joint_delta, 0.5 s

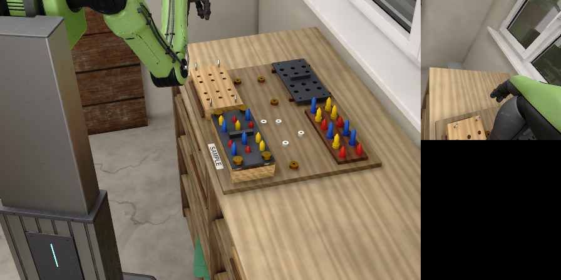R joints 21 13 114 -101 20, 534 -252 260, 0 0 -100, 93 -37 0, 96, tips 15 -12 123, 24 105 124, 6 106 125, -10 40 66. Torso joints 928. Base. Camera -1103 -636 1060, 78 17 -60, 18 -98 -4

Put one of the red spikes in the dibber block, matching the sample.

R496502512495502500t500500500i500500500m499500500r500500500 B479500496
